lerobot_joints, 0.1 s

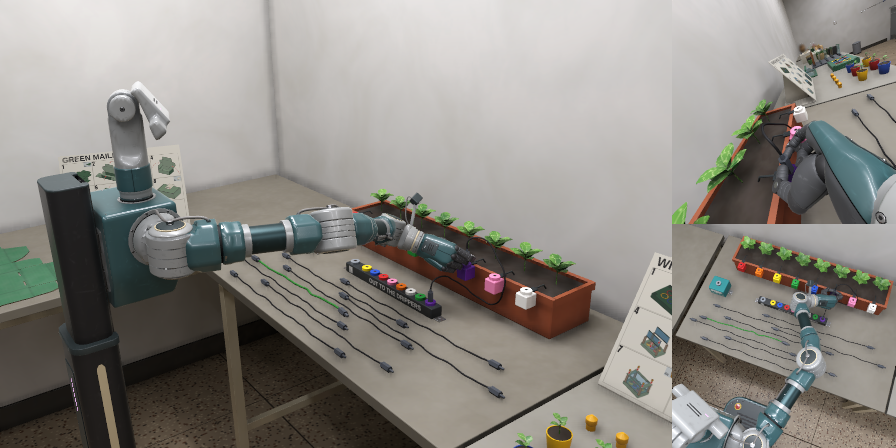R joints 89 18 -115 53 -147 77 -4, 814 -253 131, 86 -18 -48, -18 -98 6, 2, tips 18 35 105, 18 58 107, 7 45 63, -10 44 55, -22 42 51. Torso joints 626. Base. Camera -341 -1390 836, 51 78 -35, 83 -56 -4
{"j1.pos": 89.3, "j2.pos": 18.2, "j3.pos": -115.3, "j4.pos": 52.5, "j5.pos": -147.3, "j6.pos": 77.2, "j7.pos": -3.6, "grip.pos": 2, "thumb_x.pos": 18.4, "thumb_y.pos": 35.2, "thumb_z.pos": 105.3, "index_x.pos": 18.4, "index_y.pos": 58.1, "index_z.pos": 107.0, "middle_x.pos": 6.7, "middle_y.pos": 45.3, "middle_z.pos": 62.6, "ring_x.pos": -9.8, "ring_y.pos": 43.5, "ring_z.pos": 55.2, "little_x.pos": -22.1, "little_y.pos": 42.0, "little_z.pos": 50.8, "t1.pos": 625.9, "forward.pos": 0.0, "left.pos": 0.0, "turn_left.pos": 0.0}

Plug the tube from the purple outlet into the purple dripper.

{"j1.pos": 88.9, "j2.pos": 17.8, "j3.pos": -115.4, "j4.pos": 52.3, "j5.pos": -147.2, "j6.pos": 77.1, "j7.pos": -3.3, "grip.pos": 0, "thumb_x.pos": 21.1, "thumb_y.pos": 58.7, "thumb_z.pos": 90.4, "index_x.pos": 24.7, "index_y.pos": 33.9, "index_z.pos": 88.0, "middle_x.pos": 6.7, "middle_y.pos": 44.7, "middle_z.pos": 62.6, "ring_x.pos": -9.9, "ring_y.pos": 43.8, "ring_z.pos": 55.1, "little_x.pos": -21.7, "little_y.pos": 41.7, "little_z.pos": 51.1, "t1.pos": 625.6, "forward.pos": 0.0, "left.pos": 0.1, "turn_left.pos": 0.0}
